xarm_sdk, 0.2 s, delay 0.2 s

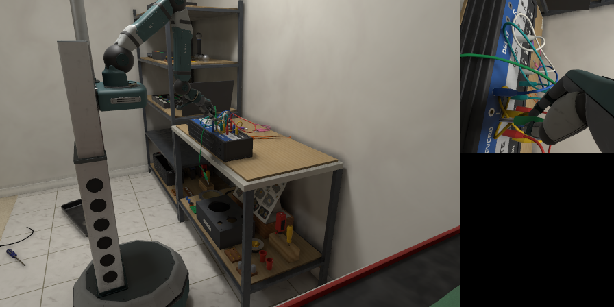R 492 49 971, 48 -41 -78, 67 74 3, 2, tips 13 34 124, 16 56 125, 7 45 62. Base. Camera -73 -1338 1339, 40 85 -35, 91 -42 0
arm.set_servo_cartesian([492.3, 48.7, 971.3, 177.6, 38.9, 136.1])
arm.set_gripper_position(16)
arm.move_thumb(13.4, 33.8, 124.1)
arm.move_index(16.2, 56.1, 125.2)
arm.move_middle(6.8, 45.1, 62.2)
base.move(0.0, 0.0, 0.0)

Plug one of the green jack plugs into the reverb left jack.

arm.set_servo_cartesian([492.3, 48.8, 971.4, 177.6, 38.9, 136.0])
arm.set_gripper_position(0)
arm.move_thumb(17.9, 56.6, 115.7)
arm.move_index(20.2, 34.2, 115.4)
